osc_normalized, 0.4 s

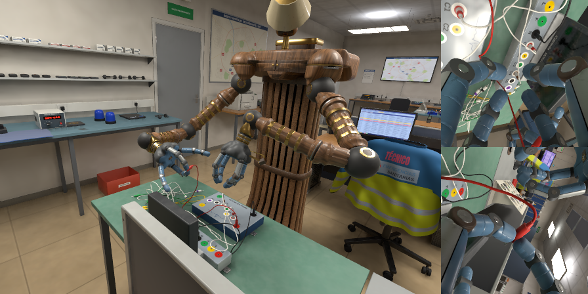R 669 -19 275, -12 96 -25, 40 28 88, 4, tips 0 -12 163, 115 0 177, -1 12 163, -116 0 177. L 575 96 237, 44 -11 -89, 39 92 8, 37, tips 0 29 179, 28 0 179, 0 -28 179, -28 0 179. Base. Camera 1219 665 661, -70 -65 -30, -69 72 5

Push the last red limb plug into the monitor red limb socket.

[0.000, 0.000, 0.000, 0.000, 0.000, 0.000, 1.00, 0.000, 0.000, 0.000, 0.000, 0.000, 0.000, 0.000, 0.000, 0.000, 0.000, 0.000, 0.000, 0.050, -0.141, 0.137, -0.062, -0.418, -0.130, 0.61, 0.000, 0.000, 0.000, 0.000, 0.000, 0.000, 0.000, 0.000, 0.000, 0.000, 0.000, 0.000, 0.000, 0.000, 0.000]
